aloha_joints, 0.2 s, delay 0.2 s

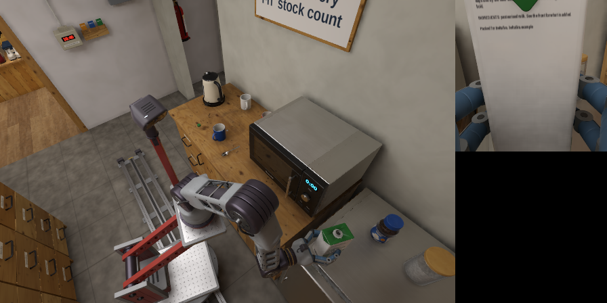R joints 61 45 131 124 87 -86, 686 -364 1068, 100 -8 0, -8 -100 -1, 53, tips 18 -34 146, 18 35 146, -18 36 147, -18 -34 146. Torso joints 487. Base. Camera 296 -539 1978, 15 64 -75, 94 -33 -9
[1.057, 0.779, 2.285, 2.160, 1.527, -1.499, 0.42, 0.018, -0.034, 0.146, 0.018, 0.035, 0.146, -0.018, 0.036, 0.147, -0.018, -0.034, 0.146, 0.487, 0.000, 0.000, 0.000]

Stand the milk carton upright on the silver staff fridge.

[0.960, 0.966, 2.084, 2.257, 1.511, -1.493, 0.30, 0.018, -0.022, 0.144, 0.018, 0.017, 0.143, -0.018, 0.016, 0.142, -0.018, -0.017, 0.143, 0.487, 0.000, 0.000, 0.000]
